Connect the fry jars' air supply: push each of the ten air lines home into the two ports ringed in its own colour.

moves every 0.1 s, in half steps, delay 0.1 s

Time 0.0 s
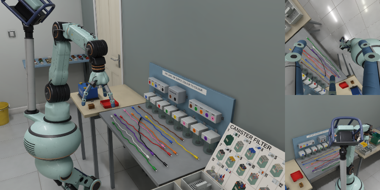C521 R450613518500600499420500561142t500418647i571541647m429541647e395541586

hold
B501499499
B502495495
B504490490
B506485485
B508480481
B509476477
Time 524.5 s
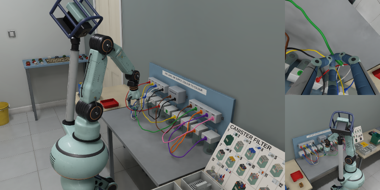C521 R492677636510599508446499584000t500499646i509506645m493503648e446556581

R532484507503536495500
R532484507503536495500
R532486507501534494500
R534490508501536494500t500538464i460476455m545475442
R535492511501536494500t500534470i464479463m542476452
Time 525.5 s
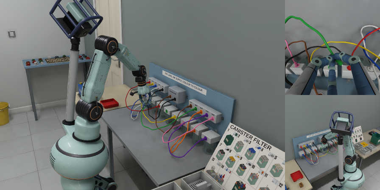C521 R512673642524597497516499599000t500499647i510506645m492503648e452560589

R534512513499536493500
R531516513498534495500
R530518511498536495500
R532518512496538494500
R531520509496536494500
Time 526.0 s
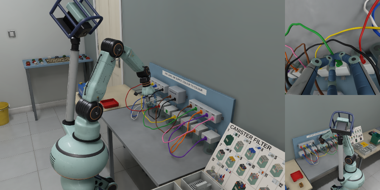C521 R521677645526596487549499587000t500499647i510506645m492503648e460566599

R530524506496534494500
R533532496497528496500
R533540488499518497500
R532538485499510497500
R527530491
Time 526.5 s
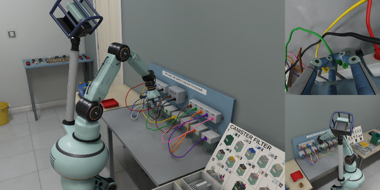C521 R530686643525594479567498574000t500499647i510506645m492503648e468573606

R515516496
hold
hold
hold
hold
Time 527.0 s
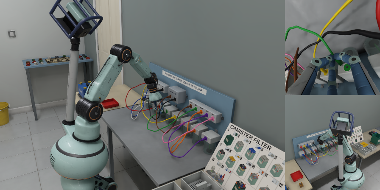C521 R532688643526594479567498574000t500499647i510506645m492503648e470574606

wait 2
R502500501499498502500
R504498504497498505500
R507498508496496507500
R509498509496496507500
R507496508496496507500
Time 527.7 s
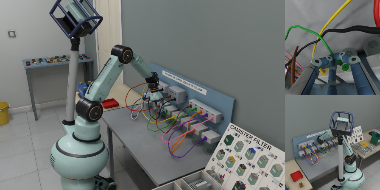C521 R534688644522595477565503576000t500499647i510506645m492503648e471576608

R507496508496496507500
R508500506497496505500
R510502503
R511504501
R509504500
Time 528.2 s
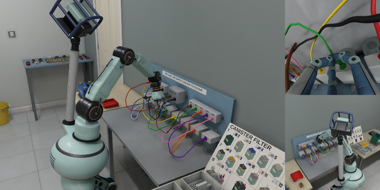C521 R536688645519595476563507577000t500499647i510506645m492503648e474579609

R508502502
R505500503
R504500502
R505500503
R507500504
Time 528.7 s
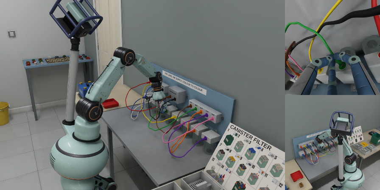C521 R537688646519595476563507577000t500499647i510506645m492503648e474579610

R510500507t500526481i473484478m535481469
R512498508t500530477i469482472m539479462
R513500506t500533472i465480466m542478455
R514500507t500536468i462478460m544476448
R518500509t500539463i460477453m546475441
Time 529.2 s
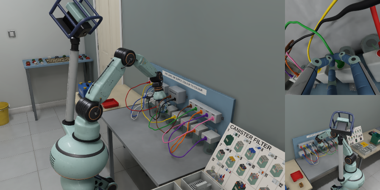C521 R539688647519595475563508577000t500499647i510506645m492502648e476581611

R520500510t500540461i459476451m547475438
R502500501500500500500
hold
hold
R501498503501500498500
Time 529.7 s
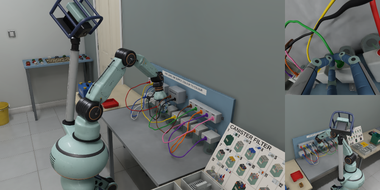C521 R539688647518595475563508577000t500499646i509506645m492502648e476581611

hold
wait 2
R504498504
R506498505
R508498506
R510498507
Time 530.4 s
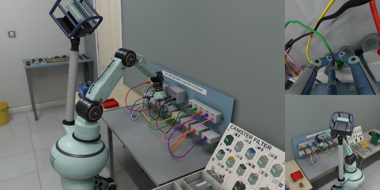C521 R539688647518595475563508577000t500499646i509505645m492502648e476582611

R511498505
R502502501500500500500
R501500503501500498500
hold
hold
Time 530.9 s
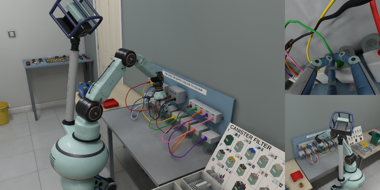C521 R539688647519595475563508577000t500499646i509506645m492502648e476581611

hold
hold
R498498499
R491498496t500531472i465480464m541479454
R486498493t500505491i486492488m517492483
R479498489t500478500i510505501m489508498
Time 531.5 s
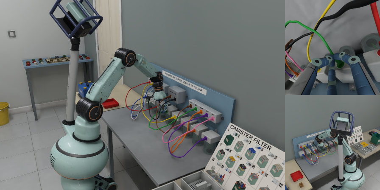C521 R539688647519595476563507577000t500499646i510506644m492503648e475580610

R472492488t500473501i515508503m483511499
R471484490t500471503i518506503m484511501
R476472499t500488501i510505502m490507501
R476460504t500498501i503502501
R463440502
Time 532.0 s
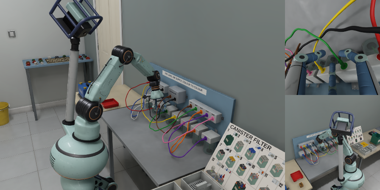C521 R532683645519595476563507577041t500470646i525514647m476514646e470575607

R448424496i499500500
R437418488504500504500t500501500
R429426480508500506500
R420440471512500508500
R415454464513500511500
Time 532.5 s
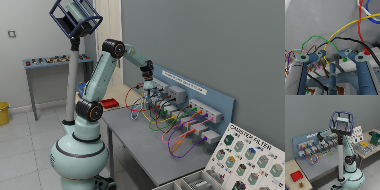C521 R516664642517597480562505578040t500472647i524514647m476514646e454562593

R411470460512502513500
R405484457512502513500
R402494455513500511500
R402498455513500511500
R407500458513500511500
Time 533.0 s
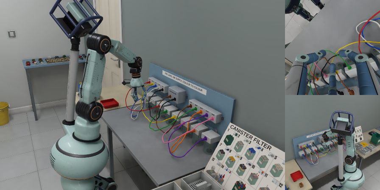C521 R490658631508599492562501578040t500472647i524514647m476514646e438554572

R412502461511500510500
R433502469509500509500
R454500479505500507500
R478500491
R493500496
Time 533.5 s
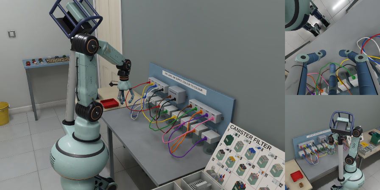C521 R473658623502600500562499578040t500472647i524514647m476514646e429553559

hold
hold
hold
hold
hold
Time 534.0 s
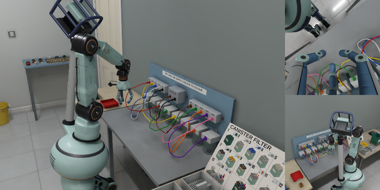C521 R472658622501600500562500578040t500472647i524514647m476514646e428553559

hold
hold
hold
hold
hold
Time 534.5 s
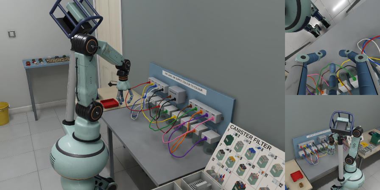C521 R472658622501600500562500578040t500472647i524514647m476514646e428553559

done
